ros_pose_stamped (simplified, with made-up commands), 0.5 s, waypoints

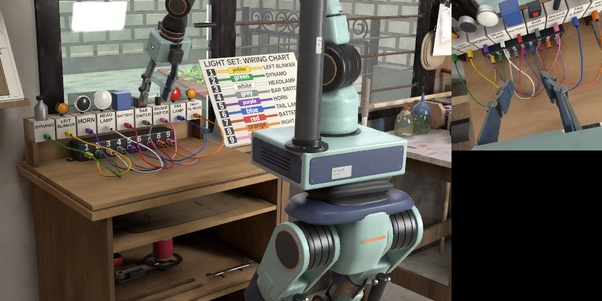R 477 247 217, 43 8 -90, 17 -99 -1, 60. Camera -1146 883 530, 85 -45 -26, -46 -89 1
pose: {position: {x: 0.4768, y: 0.2466, z: 0.2166}, orientation: {x: -0.971, y: -0.081, z: -0.222, w: 0.022}}
gripper: {position: 0.0596}

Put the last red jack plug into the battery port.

pose: {position: {x: 0.4756, y: 0.2458, z: 0.2172}, orientation: {x: -0.972, y: -0.081, z: -0.218, w: 0.020}}
